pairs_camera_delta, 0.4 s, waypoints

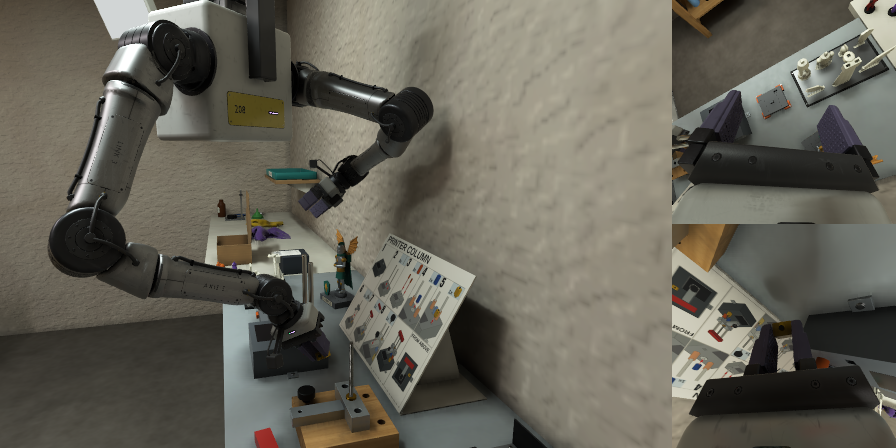R -38 266 891, 55 74 39, -83 42 37, 21. L -79 -50 1283, -76 65 7, 26 20 95, 94. Camera 505, 0 -98 -18

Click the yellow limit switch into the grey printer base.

R: position x=-18 y=-17 z=+12 rotation rx=-21.9 ry=-21.3 rz=-14.3 grip=-19 | L: position x=+0 y=+0 z=+0
